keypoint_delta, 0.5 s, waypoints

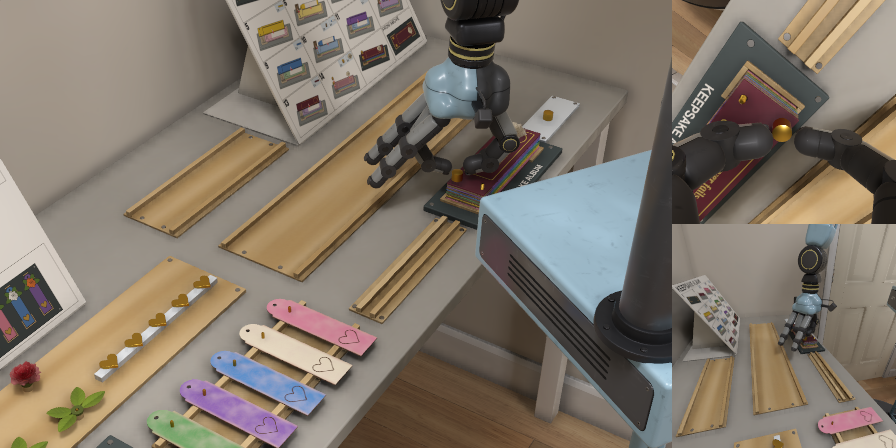R 165 798 1199, -4 100 0, -100 -4 -7, 15, tips 0 -21 158, 30 118 163, 0 18 160, -30 116 164. Camera 853, 0 60 80, 100 1 0

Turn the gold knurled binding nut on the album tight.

R498500502486500528529500459t500500499i500506495m500500499r500508493
